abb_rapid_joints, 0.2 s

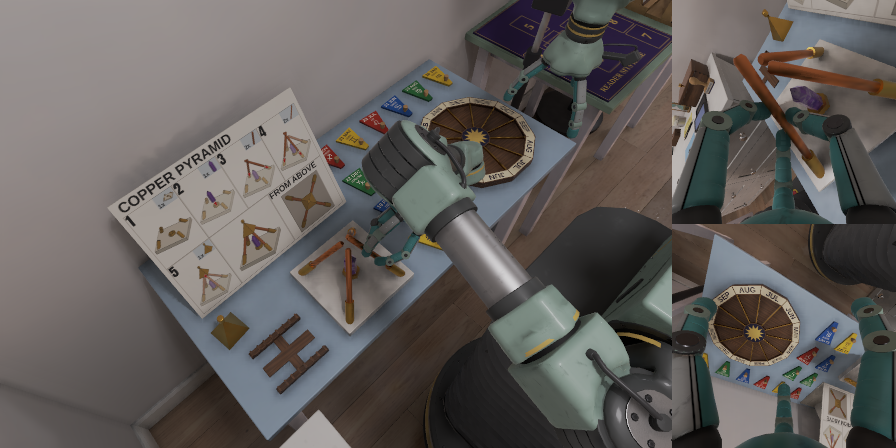R joints 112 57 -94 120 -113 119 114, 402 -275 246, 0 0 -100, 0 100 0, 142, tips 0 -82 147, 71 41 147, -71 41 147. L joints 103 -6 -134 95 -132 131 16, 463 159 111, 13 85 -50, 90 -31 -29, 22, tips 0 10 146, 20 -12 146, -20 -13 147. Torso joints 298. Base. Camera 164 454 876, 43 -32 -84, -67 -74 -7
T_ROB_R: MoveAbsJ [111.8,57.0,-94.0,120.1,-112.9,118.9,113.6], vmax, fine, tool0;
T_ROB_R: g_MoveTo 142.1;
T_ROB_R: Set_thumb [0.0,-81.8,146.7];
T_ROB_R: Set_index [70.7,40.8,146.7];
T_ROB_R: Set_middle [-70.7,40.8,146.7];
T_ROB_L: MoveAbsJ [103.2,-5.6,-134.1,94.9,-132.2,130.8,16.2], vmax, fine, tool0;
T_ROB_L: g_MoveTo 22.0;
T_ROB_L: Set_thumb [0.0,10.2,146.1];
T_ROB_L: Set_index [19.8,-12.4,145.7];
T_ROB_L: Set_middle [-19.9,-12.5,146.6];
Set_torso [298.3];
Set_base [0.0,0.0,0.0];

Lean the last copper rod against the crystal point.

T_ROB_L: MoveAbsJ [102.3,-6.1,-134.1,94.6,-132.3,130.9,16.9], vmax, fine, tool0;
T_ROB_L: g_MoveTo 7.2;
T_ROB_L: Set_thumb [0.0,-1.5,139.7];
T_ROB_L: Set_index [18.5,-3.8,143.6];
T_ROB_L: Set_middle [-17.0,-3.2,144.1];
Set_base [0.1,0.2,0.0];
